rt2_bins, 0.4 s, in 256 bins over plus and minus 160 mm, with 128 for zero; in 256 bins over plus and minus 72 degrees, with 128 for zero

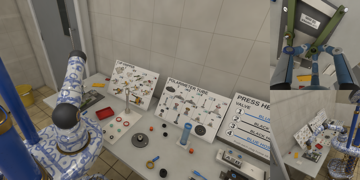R 407 450 858, -5 -3 -100, 9 100 -3, 19, tips 0 -23 146, 12 9 144, -12 8 144. Base. Camera -164 -531 1631, 66 49 -57, 61 -79 2

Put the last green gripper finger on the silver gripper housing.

0 128 128 119 128 128 128 248 128 128 128 128 128 128 128 128 128 128 128 128
